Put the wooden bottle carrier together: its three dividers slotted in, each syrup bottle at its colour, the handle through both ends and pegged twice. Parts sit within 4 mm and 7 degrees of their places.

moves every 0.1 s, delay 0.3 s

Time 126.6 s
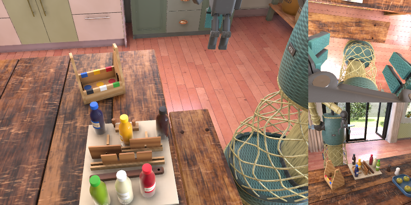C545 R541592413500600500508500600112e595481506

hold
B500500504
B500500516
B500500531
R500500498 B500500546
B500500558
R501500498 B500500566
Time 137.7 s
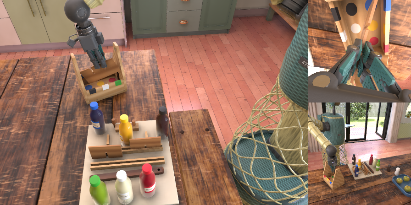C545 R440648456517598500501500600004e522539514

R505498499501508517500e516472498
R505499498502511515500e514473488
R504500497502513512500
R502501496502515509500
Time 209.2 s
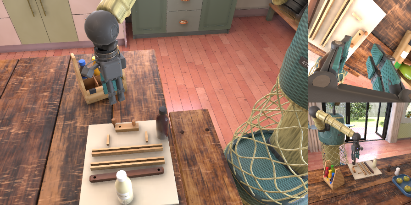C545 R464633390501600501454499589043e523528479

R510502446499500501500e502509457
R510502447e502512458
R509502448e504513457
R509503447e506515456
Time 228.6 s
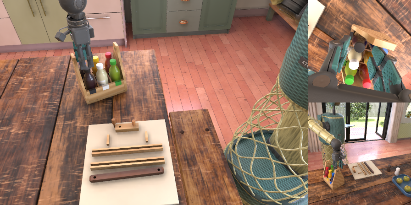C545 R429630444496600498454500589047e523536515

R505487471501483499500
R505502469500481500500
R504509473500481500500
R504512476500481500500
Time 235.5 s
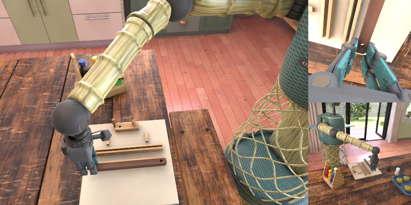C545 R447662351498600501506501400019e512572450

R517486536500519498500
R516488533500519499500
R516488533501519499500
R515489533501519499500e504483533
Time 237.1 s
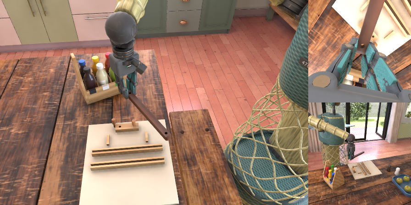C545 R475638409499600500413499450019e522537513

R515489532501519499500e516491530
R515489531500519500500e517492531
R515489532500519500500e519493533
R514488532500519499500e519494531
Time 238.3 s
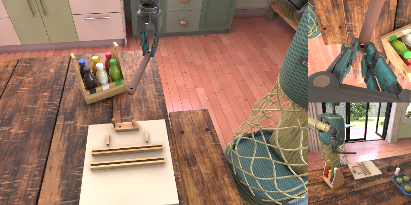C545 R493625449500600500404500529019e545531552

R514489532501519500500
R514489533500519500500
R516490534500519499500e522530537
R516494535500517499500e520545540
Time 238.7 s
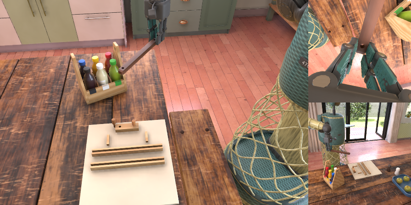C545 R500620465500600500418500558019e558535569

R516497537501516500500e521549538
R515503536501514500500
R515511533501512500500
R514518530501510500500
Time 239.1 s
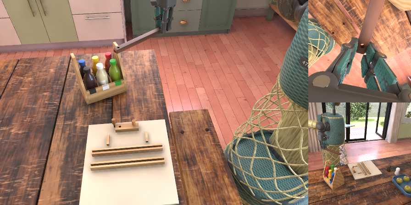C545 R507617480500600499437501577019e568552586

R511526524501507500500e511567518
R507534517501505499500e506564512
R504531509501503499500
R502524504501502500500
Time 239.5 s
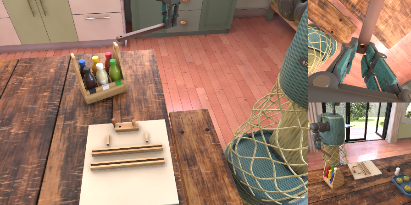C545 R514622493500600499451500587019e575579597

R502512501
R501502499
hold
hold
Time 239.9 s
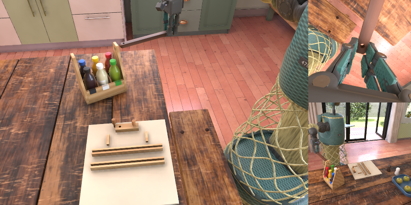C545 R515634497501600500454500589019e577590598

hold
hold
R500499499
hold
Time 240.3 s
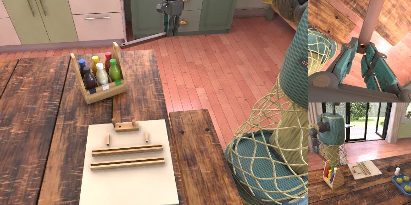C545 R515634497500600500454500589019e577590598

hold
R496500497
R493500495
R491500493
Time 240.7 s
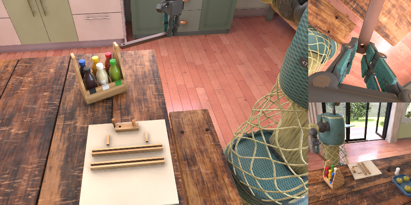C545 R515634497500600500454500589019e577590598

R492500493e493489496
R493500495
R494500497
R497499498
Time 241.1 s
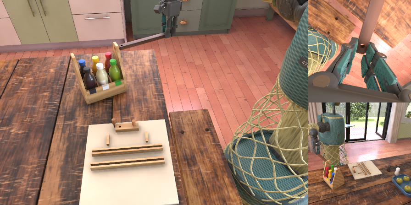C545 R512635495501600501454500589019e575584597

hold
hold
hold
R495500497
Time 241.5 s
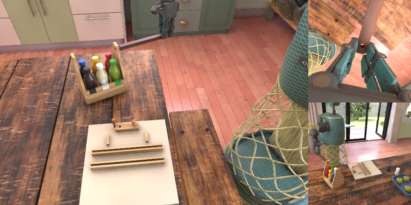C545 R510635494500600500454500589019e572581596

R489499493
R479499488
R471499483
R465499480
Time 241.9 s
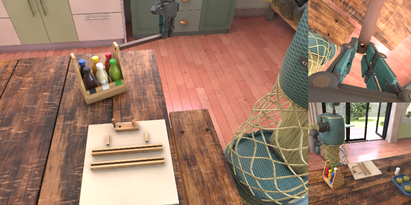C545 R509635493500600500454500589019e572580595

R463498479499500501500
R462498480
R462499480
R464499480e476479470
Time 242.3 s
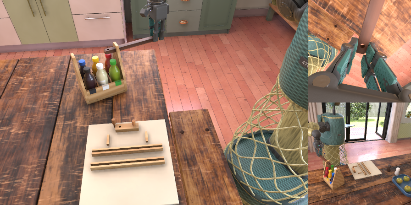C545 R495635486501600501454500589019e560560583

R468499482e478487473
R476499487e484492480
R485499492e490495487
R493499496e496499495
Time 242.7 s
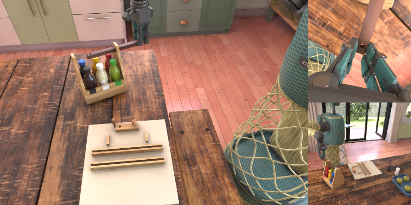C545 R479634478501600500455500589019e549551570

hold
hold
hold
R498499498
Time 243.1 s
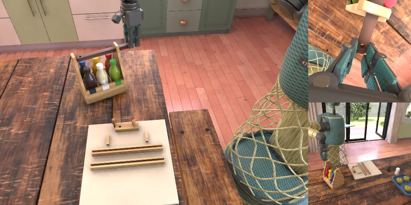C545 R474635475500600500455500589019e547549566

R495500496
R494500495
R495500496
R496499498
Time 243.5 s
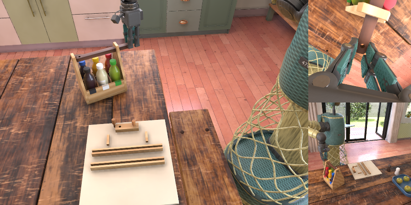C545 R472635475500600500455500589019e546549565

hold
R497500497
R497499497
hold
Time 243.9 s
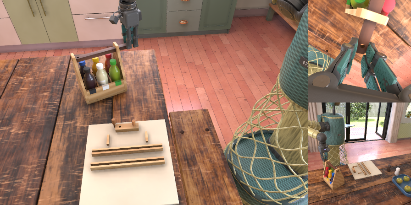C545 R472635474500600500454500589019e545548564

R499499498
R501500500
R503500501
R505499502
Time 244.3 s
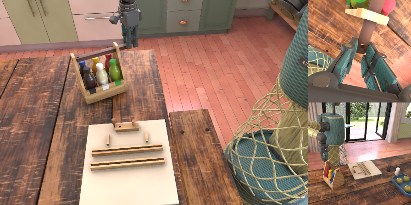C545 R472635474500600500455500589019e545548564

R504499502
hold
hold
hold
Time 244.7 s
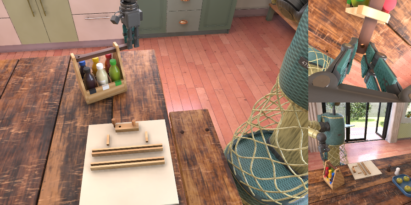C545 R473635475500600500455500589019e546549566

hold
hold
R499499498
R497500497
R496500496
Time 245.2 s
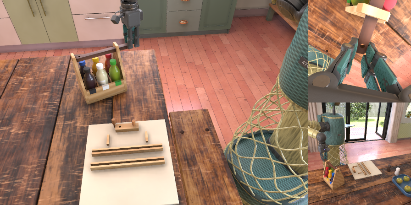C545 R473635475500600500455500589019e546549566

R496499496
hold
R497500498
R497500497
